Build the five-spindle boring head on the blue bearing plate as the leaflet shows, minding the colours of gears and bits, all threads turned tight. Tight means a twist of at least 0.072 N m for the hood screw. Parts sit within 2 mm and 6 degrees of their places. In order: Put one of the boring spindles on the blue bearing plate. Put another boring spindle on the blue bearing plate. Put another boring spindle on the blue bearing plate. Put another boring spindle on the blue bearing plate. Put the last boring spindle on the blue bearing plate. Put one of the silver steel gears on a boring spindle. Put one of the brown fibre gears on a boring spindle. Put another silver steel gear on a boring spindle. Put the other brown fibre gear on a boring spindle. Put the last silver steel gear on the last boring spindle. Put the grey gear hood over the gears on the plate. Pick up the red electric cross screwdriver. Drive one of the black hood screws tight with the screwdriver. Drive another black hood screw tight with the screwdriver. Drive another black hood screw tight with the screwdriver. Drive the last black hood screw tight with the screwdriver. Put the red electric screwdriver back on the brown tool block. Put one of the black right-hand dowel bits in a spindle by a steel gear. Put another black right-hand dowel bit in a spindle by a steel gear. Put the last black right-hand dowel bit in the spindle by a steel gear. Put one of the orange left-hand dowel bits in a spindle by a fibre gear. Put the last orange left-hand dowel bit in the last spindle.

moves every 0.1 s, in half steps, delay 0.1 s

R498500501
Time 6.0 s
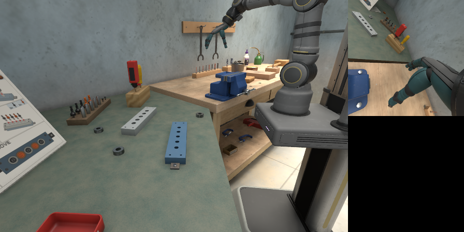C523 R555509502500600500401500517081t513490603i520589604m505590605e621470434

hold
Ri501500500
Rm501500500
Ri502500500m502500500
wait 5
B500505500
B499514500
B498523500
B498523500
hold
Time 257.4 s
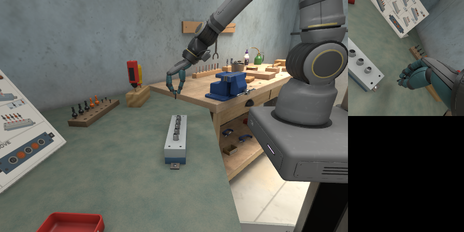C523 R500545407500600501400500498002t513532605i520547605m505547605e578452374

R529550449497474499500
R515538472
R506522489
hold
hold
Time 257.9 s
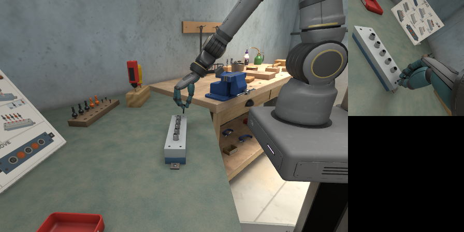C523 R505554398500600500401500483002t513532605i520547605m505547605e577452374

R499500503
hold
hold
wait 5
R503504503
R506510504
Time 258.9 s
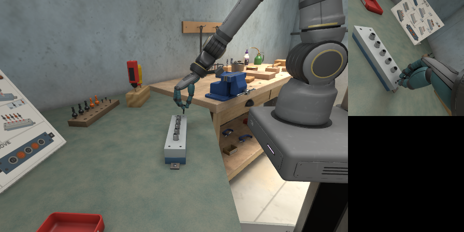C523 R505554398500600500401500483002t513532605i520547605m505547605e577452374

R504512505
R499510503
R494508502
R494506502
R494506502
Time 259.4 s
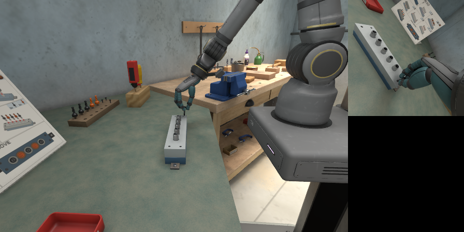C523 R506556398500600500401500483002t513532605i520547605m505547605e575452375

R494506502
R496506502
R496506502
R498504501
R497504499
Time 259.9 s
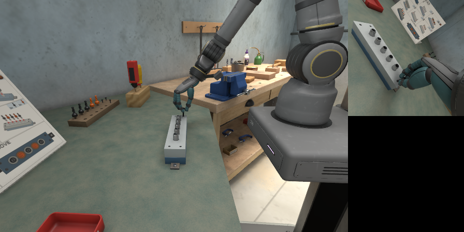C523 R505557399500600500401500483002t513532605i520547605m505547605e573453375

hold
R498502501
hold
hold
hold
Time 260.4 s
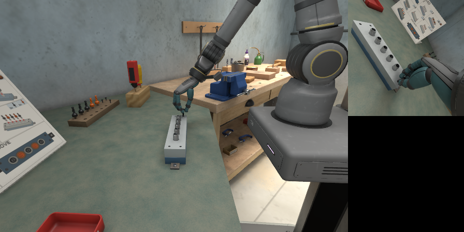C523 R505558399500600500401500483002t513532605i520547605m505547605e573453375

R500506500
R500514500
R500520500
R498518501
R498512501
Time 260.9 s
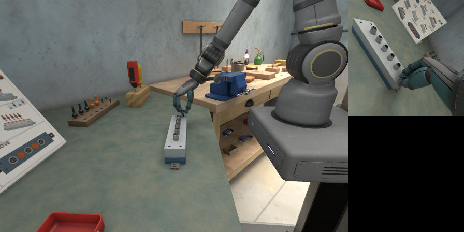C523 R505560399500600500401500483002t513532605i520547605m505547605e571453376

hold
hold
hold
Rt500495499i500505500m500505500
Rt500492499i500508500m500507500
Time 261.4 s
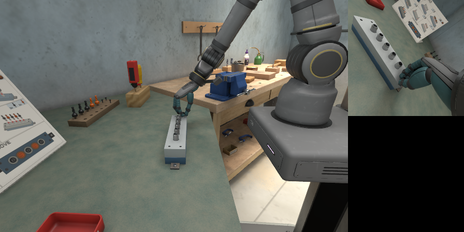C523 R505561399500600500401500483002t513532605i520547605m505547605e569454376

hold
Rt500495500
hold
Rm500501500
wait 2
R500494500
R500486500
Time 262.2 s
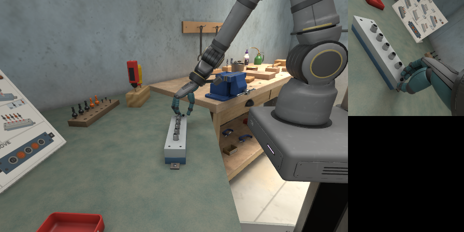C523 R505561399500600500401500483018t513524604i520555605m505555605e569454376

R500472500
R501464502
R499464503
R498472501
hold
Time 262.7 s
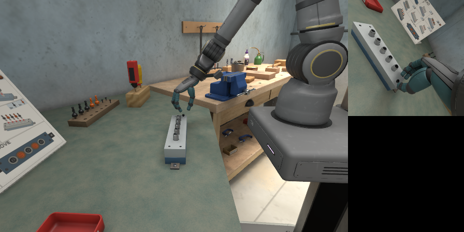C523 R505556399500600500401500484018t513524604i520555605m505555605e575452375

hold
hold
R501500502
hold
hold
B508500500
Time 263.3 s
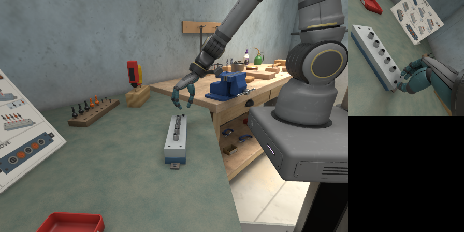C523 R505554399500600500401500483018t513524604i520555605m505555605e576452375

B521499501
B536499501
B549498501
B558498501
B563497502
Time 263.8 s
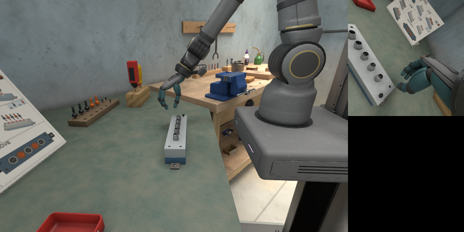C523 R490554400500600500401500483018t513524604i520555605m505555605e563452376

B564498502
B560498502
B552498501
B539498501
B525499501
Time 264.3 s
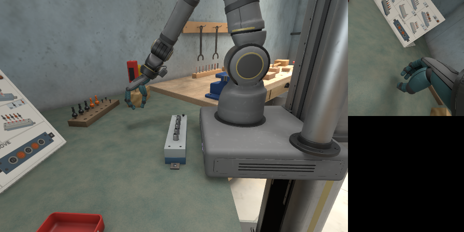C523 R460554404500600500402500483018t513524604i520555605m505555605e534452380

hold
hold
hold
hold
hold
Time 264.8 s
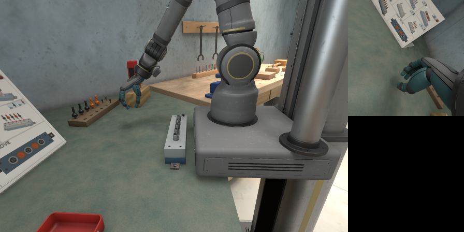C523 R456554404500600500402500483018t513524604i520555605m505555605e528452381

R491500510500504500500
R483500522500508500500
R469498545501516502500
R454498567502522504500
R436498591502530506500
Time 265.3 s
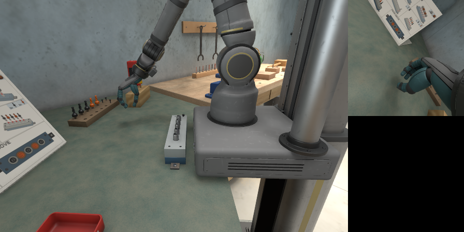C523 R453554409499600500401499489018t513524604i520555605m505555605e525453381

R421498608502538506500
R413498620502542506500
R411496625502544506500
R410496628503546507500
R409496626503546507500
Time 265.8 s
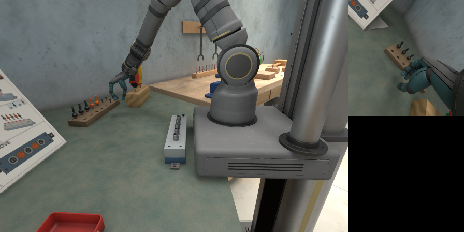C523 R436553434497600502402496518018t513524604i520555605m505555605e509459386

R409496626503546507500
R409496626503544507500
R409496626504544509500
R412498623504544509500
R421502608503542507500
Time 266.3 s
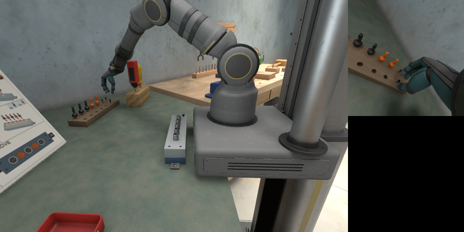C523 R416553462493600505413492549018t513524604i520555605m505555605e491477392

R434510588503536507500
R454518558504522505500
R475520534
R488514513
hold
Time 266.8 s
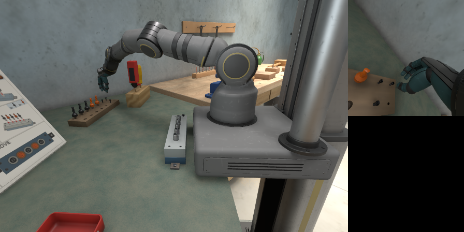C523 R405555477492599508425489565018t513524604i520555605m505555605e482499401

R498502501
hold
hold
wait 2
R500508500
R501520497
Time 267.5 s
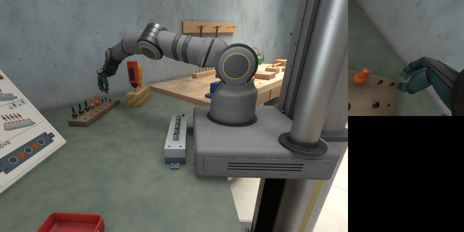C523 R404556477491599508425488565018t513524604i520555605m505555605e482500402

R502538495
R502550495
R500550496
R500538500
R500520500
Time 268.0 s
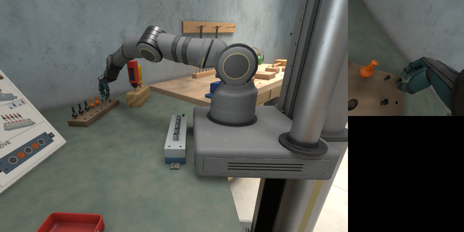C523 R404563477491599508425488565018t513524604i520555605m505555605e482503402

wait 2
R500502500
hold
Rt500502500i500497500m500498500
Rt500504500i500495500m500495500
Ri500495500
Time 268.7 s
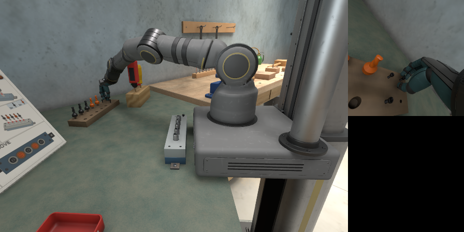C523 R404567476491599508425488565016t513525604i520553605m505554605e482504402

Rt500504500i500495500m500495500
Rt500504500i500496500m500496500
hold
Rt500501500m500499500
Rt500502499i500498499m500498499
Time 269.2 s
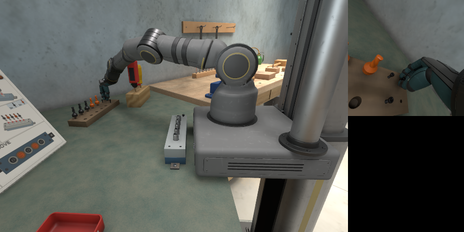C523 R404567476491599508425488565005t513530604i520547605m505547605e482504402

Rt500502499
hold
hold
R500496500t500501500
R500492500
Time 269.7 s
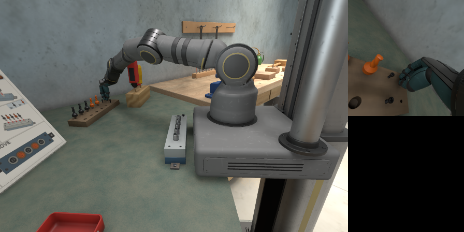C523 R404567476491599508425488565001t513532603i520545604m505546604e482504402

R500486500
R500482500
R500476500t500499501i500501501m500501501
R500472500t500500501i500501500
R500470500t500501500m500499500
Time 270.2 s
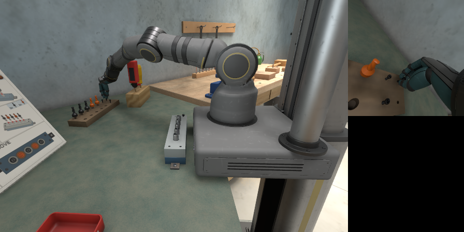C523 R404564476491599508425488565001t513532604i520546605m505546604e482503402

R500466500t500501500m500499500e500490494
R502460499t500502499i500499500e501486491
R503446497e502478488
R507424495e505464487
R508402494
